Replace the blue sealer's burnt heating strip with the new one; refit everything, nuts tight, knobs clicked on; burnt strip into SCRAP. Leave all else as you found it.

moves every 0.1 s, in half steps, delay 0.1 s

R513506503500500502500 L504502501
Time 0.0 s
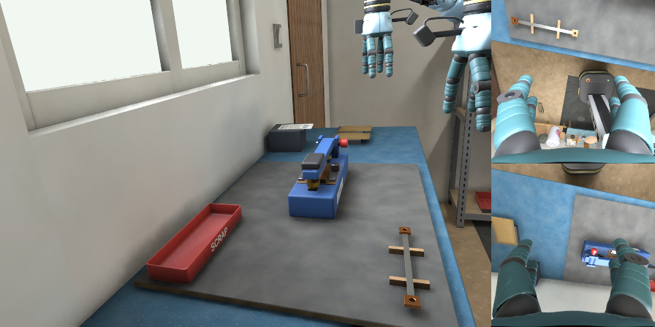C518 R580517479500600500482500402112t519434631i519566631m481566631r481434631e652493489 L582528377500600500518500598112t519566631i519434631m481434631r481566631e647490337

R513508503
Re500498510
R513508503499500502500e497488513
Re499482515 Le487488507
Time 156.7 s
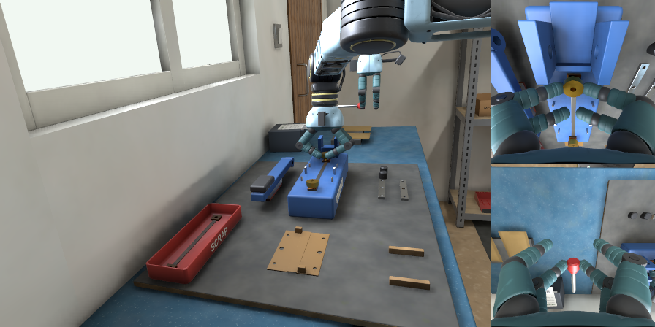C518 R584542503500600500466500406057t519463631i519537631m481516631r481484631e657464520 L540566451494599487594501465020t519518609i519482609m481488606r481512606e549490384

L504500499t500498499i500504498
Lt500499500i500499500
Lt500502500i500498500m500498500r500502500
Lt500504500i500496500m500495500r500505500
Lt500504499
Lt500503500i500497500
Lt500501500i500499500m500495502r500505502
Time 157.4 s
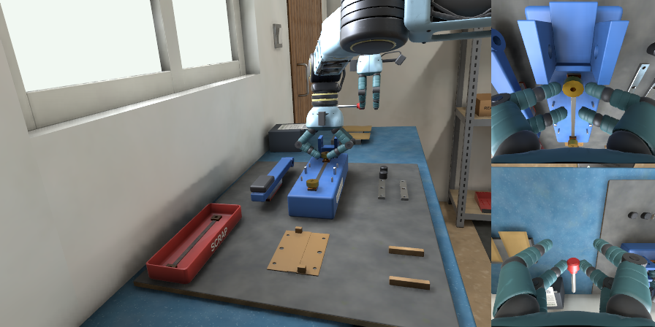C518 R584542503500600500466500406057t519463631i519537631m481516631r481484631e657464520 L540566451494599487594501465028t519522609i519478609m481484606r481516606e549490384

Lm500495502r500505502
L501500496i500501500m500495503r500505503
L496498484
L494498475
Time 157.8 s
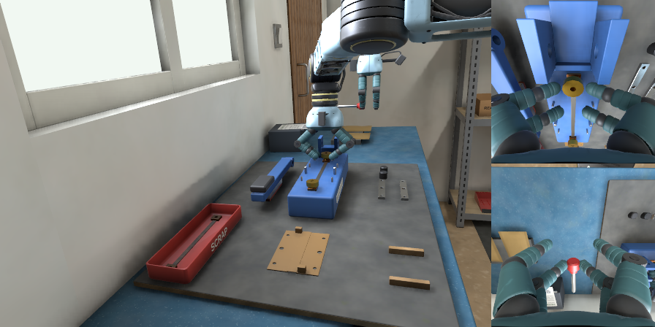C518 R584542503500600500466500406057t519463631i519537631m481516631r481484631e657464520 L540566450494599487594501465029t519522609i519477609m481479608r481521608e549490384

L492496469
L493498473500498498500
hold
hold
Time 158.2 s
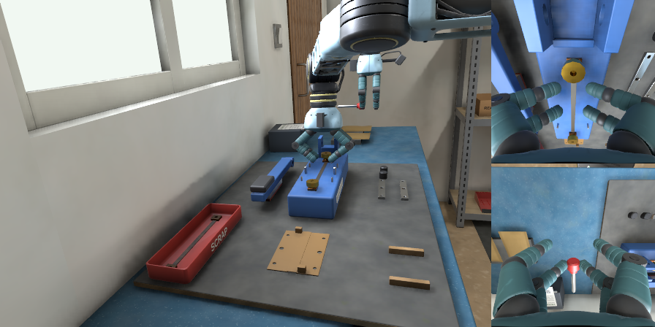C518 R584542503500600500466500406057t519463631i519537631m481516631r481484631e657464520 L539566446495599487594500465028t519522609i519478609m481478609r481521609e548490379

hold
hold
Lt500495500i500505500m500504500r500496500
hold
L504498499t500499500i500501500m500501500r500499500
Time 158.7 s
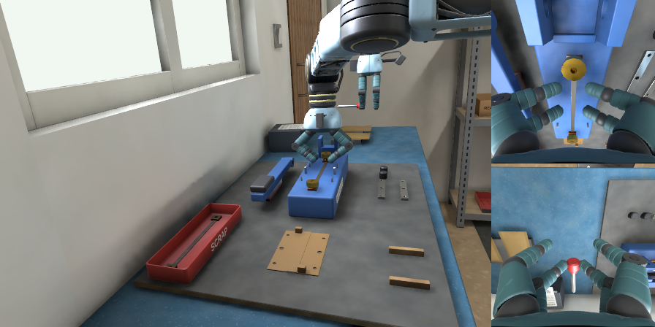C518 R584542503500600500466500406057t519463631i519537631m481516631r481484631e657464520 L538566445495599487594500466024t519520609i519480609m481480609r481520609e548490379

L507498502t500497498i500506497m500506497r500494497
L523500517t500499500i500501500m500501500r500499500
L537500534t500496498i500505497m500505497r500495497
L534500554t500494497i500508495m500508495r500492495
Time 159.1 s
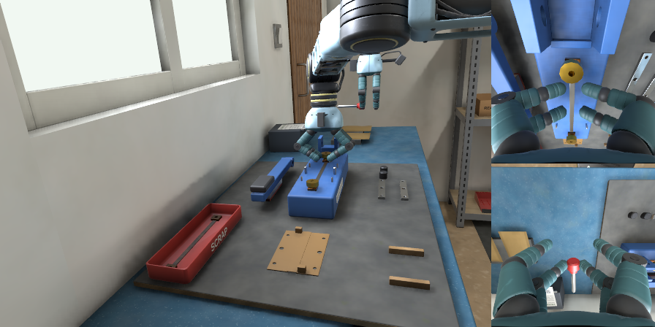C518 R584542503500600500466500406057t519463631i519537631m481516631r481484631e657464520 L540566447495599487594500466017t519517608i519484608m481484608r481516608e548490379

L517500562500502500500t500500501i500500501m500499501r500501501
L496500536
L476500495t500502502i500503499
L474500453500500502500
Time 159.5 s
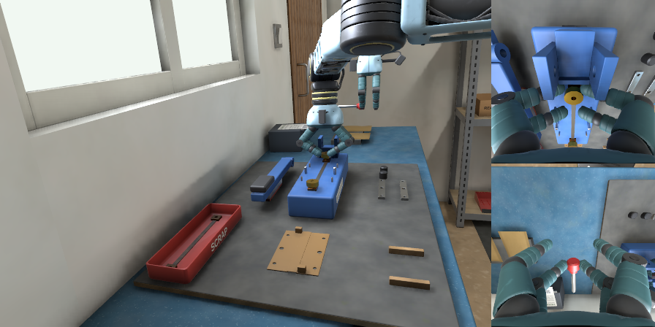C518 R584542504500600500466500406057t519463631i519537631m481516631r481484631e657464520 L541566455496599487594500465018t519516609i519483609m481485608r481515608e550491388

L489500437m500499501
L511502462
L532502506t500497498e505500519
L534500547t500499499
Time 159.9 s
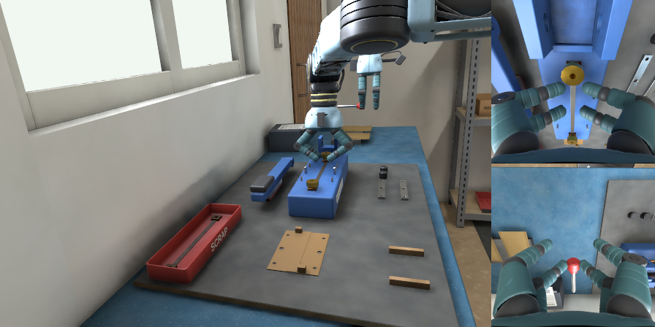C518 R583542503500600500466500406057t519463631i519537631m481516631r481484631e657464520 L540566447495599487594500466019t519518610i519483609m481483609r481517609e548490380

L517498562
L494500534
L471500491i500505498
L472500451i500501499
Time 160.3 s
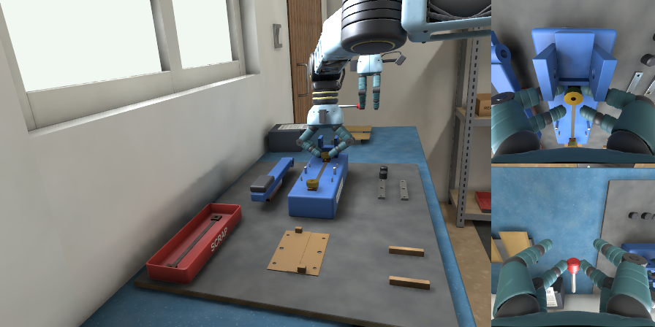C518 R584542504500600500466500406057t519463631i519537631m481516631r481484631e657464520 L541566455495599486594500466019t519517609i519482609m481483609r481517609e550490388

L489500437
L512502464t500495498
L535502508
L536500547t500499500
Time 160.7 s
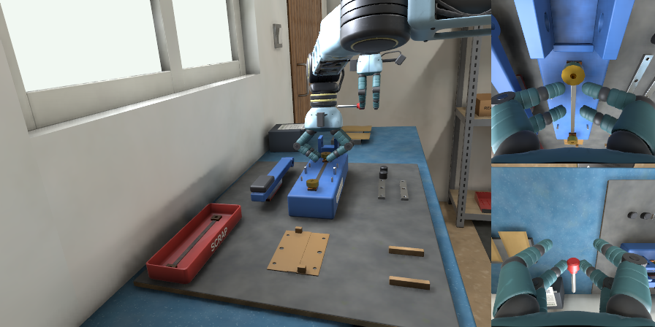C518 R583542503500600500466500406057t519463631i519537631m481516631r481484631e657464520 L540566447495599487594500465018t519517609i519483609m481483609r481517609e548490380

L519498559
L494500534i500505498
L471500493i500506498
L472500451i500502500
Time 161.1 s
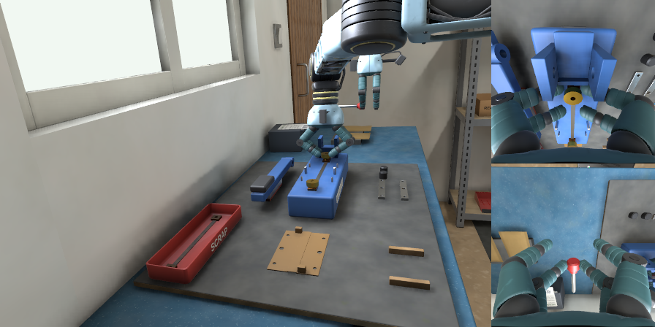C518 R584542504500600500466500406057t519463631i519537631m481516631r481484631e657464520 L541566455495599486594500466019t519517609i519482609m481483609r481517609e550491388

L489500437
L512502464
L535502508
L534500547
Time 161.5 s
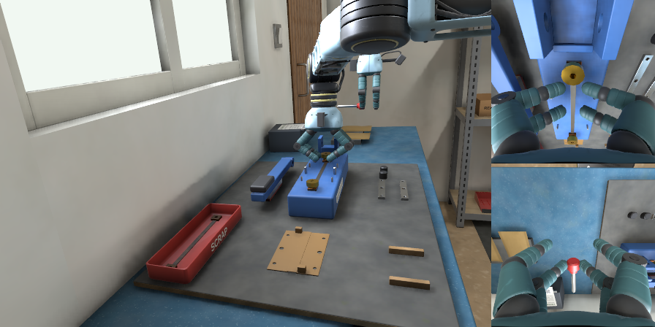C518 R583542503500600500466500406057t519463631i519537631m481516631r481484631e657464520 L540566447495599487594500466018t519517609i519483609m481483609r481517609e548490380

L517498562
L494500534
L471500493i500505497
L472500451i500502499
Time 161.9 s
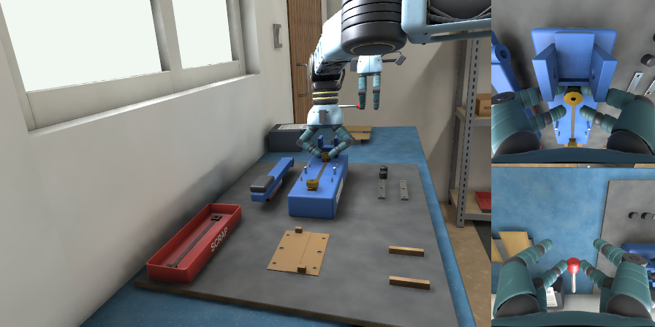C518 R584542504500600500466500406057t519463631i519537631m481516631r481484631e657464520 L541566455495599486594500466019t519517609i519482610m481483609r481517609e550491388

L489500437e484492450
L511502462i500499500e492492477
L535502508
L536500547
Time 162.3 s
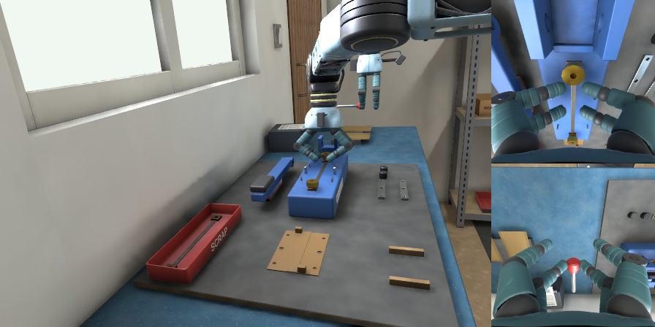C518 R583542503500600500466500406057t519463631i519537631m481516631r481484631e657463520 L540566447495599487594500465018t519517609i519483609m481483609r481517609e548489380

L517496562
L494498534i500505498
L471500491i500505498
L472500451i500502499
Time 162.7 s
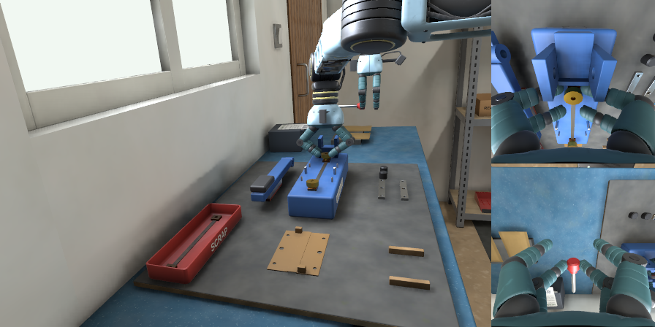C518 R584542504500600500466500406057t519463631i519537631m481516631r481484631e657464520 L541566455495599486594500466019t519517609i519482609m481483609r481517609e550490388

L489502437i500501500
L512502464
L533502508
L534500547
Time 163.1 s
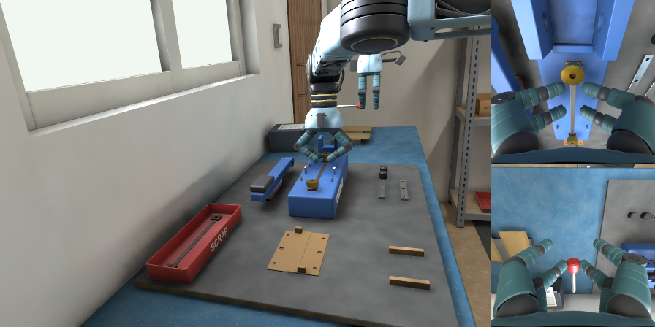C518 R583542503500600500466500406057t519463631i519537631m481516631r481484631e657464520 L540566447495599487594500465018t519517609i519483609m481483609r481517609e548490380

L517498560
L494500534
L471500493i500505497
L474500451i500502499
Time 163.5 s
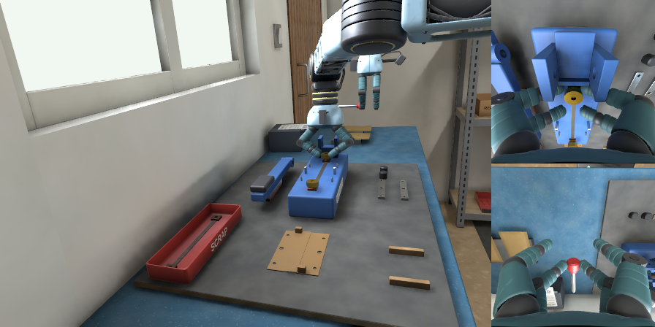C518 R584542504500600500466500406057t519463631i519537631m481516631r481484631e657464520 L541566455495599486594500466019t519517609i519482610m481483609r481517609e550491388

L489500437
L511502462i500499500
L532502506t500497498
L534500547t500499499
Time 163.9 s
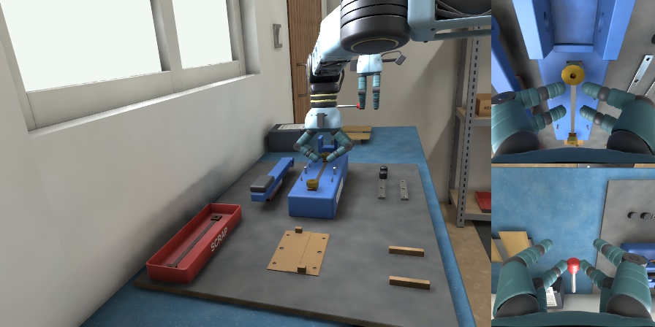C518 R583542503500600500466500406057t519463631i519537631m481516631r481484631e657464520 L540566447495599487594500465018t519517609i519483609m481483609r481517609e548490380

L517498562
L494500534i500505498
L471498493
L474500451t500500501i500502500
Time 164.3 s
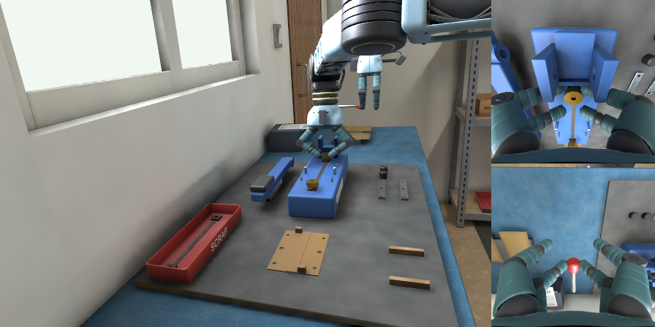C518 R584542504500600500466500406057t519463631i519537631m481516631r481484631e657464520 L541566455495599486594500466019t519517609i519482609m481483609r481517609e550491388

L486500433
L491502447t500496499
L499502471
hold
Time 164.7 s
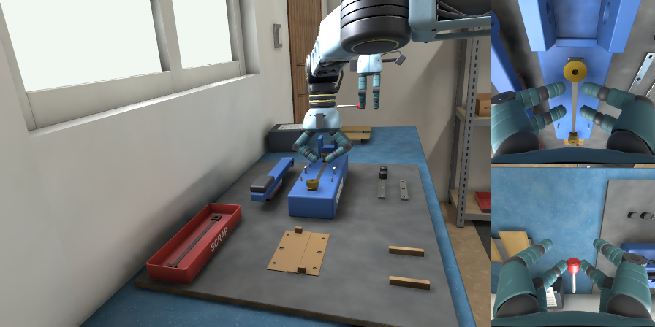C518 R583542503500600500466500406057t519463631i519537631m481516631r481484631e657464520 L538566446495599487594500465018t519517610i519483609m481483609r481517609e548490379

hold
hold
hold
hold
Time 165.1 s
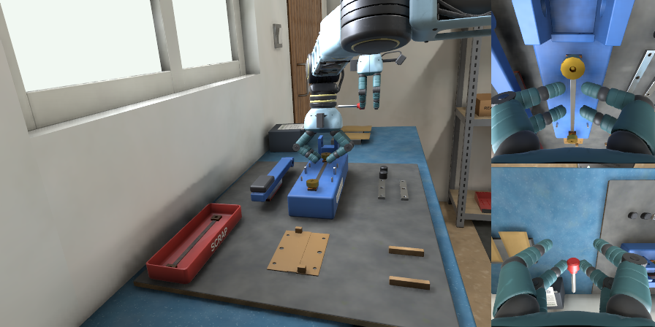C518 R584542503500600500466500406057t519463631i519537631m481516631r481484631e657464520 L539566445495599487594500466018t519517609i519483609m481483609r481517609e548490378

L523500517
L540500536
L535500557
L515500562
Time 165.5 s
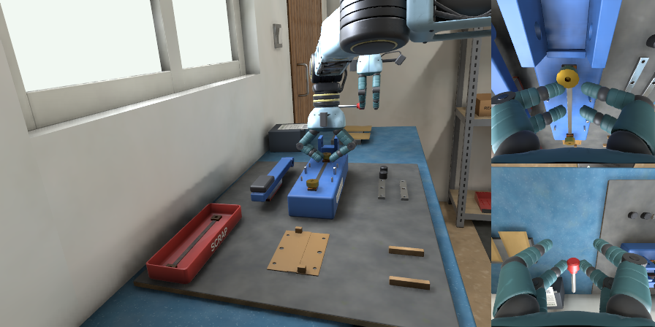C518 R584542503500600500466500406057t519463631i519537631m481516631r481484631e657464520 L541566448495599487594500466021t519517609i519480611m481483609r481517609e548490381

L492500535i500505497
L471498493i500505497
Re485504496 L474500451i500502499e487494462
L489500437
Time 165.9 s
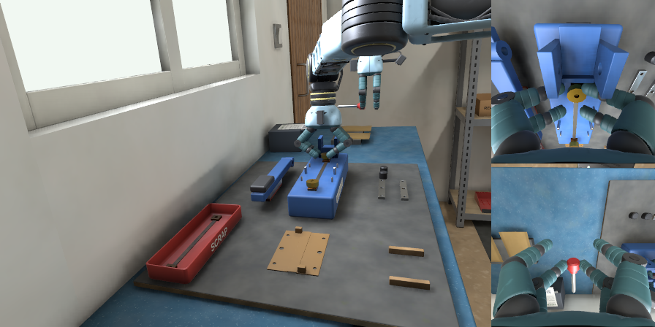C518 R584542504500600500466500406057t519463631i519537631m481516631r481484631e657464520 L540566453495599487594500465021t519520610i519483609m481483609r481517609e550491387

L512502464t500496498
L533502508t500497498
L534500547t500499499i500499500
L517498562
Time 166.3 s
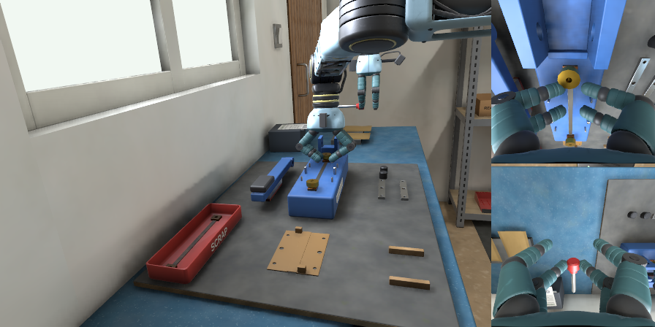C518 R583542503500600500466500406057t519463631i519537631m481516631r481484631e657464520 L541566448495599487594501466020t519517609i519481610m481483609r481517609e548490381

L494500534i500504498
L471500491i500505498
L472500451i500502499
L489500437i500501500
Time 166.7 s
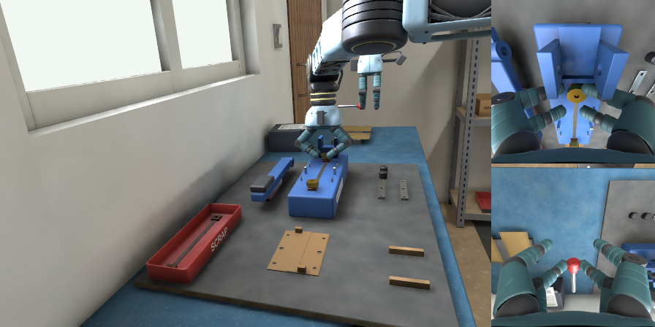C518 R584542504500600500466500406057t519463631i519537631m481516631r481484631e657464520 L540566453495599487594500465021t519519610i519483609m481483609r481517609e550491387

L511502462t500496499
L534502506t500497499
L534500547
L517498562
